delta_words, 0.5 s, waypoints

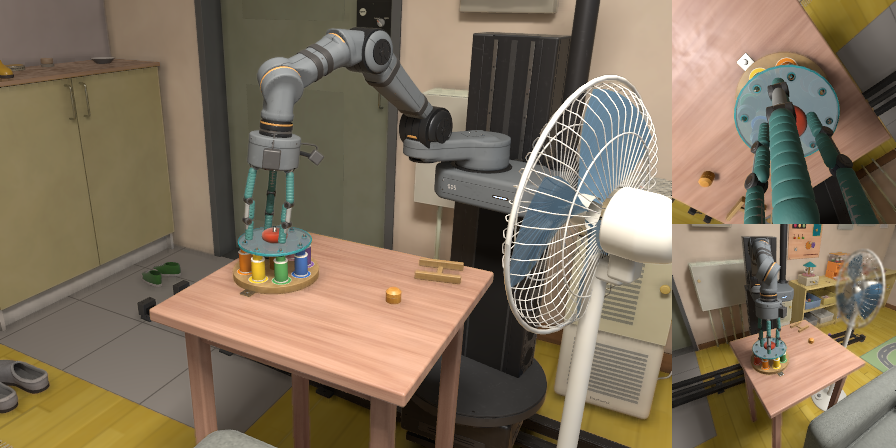R -140 450 1121, -12 99 -7, -87 -7 48, 60. Base. Camera 550, 0 36 93, 100 0 0

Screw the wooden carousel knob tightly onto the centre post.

R right 1 up 8 tipaway 0 open 15 B500500500
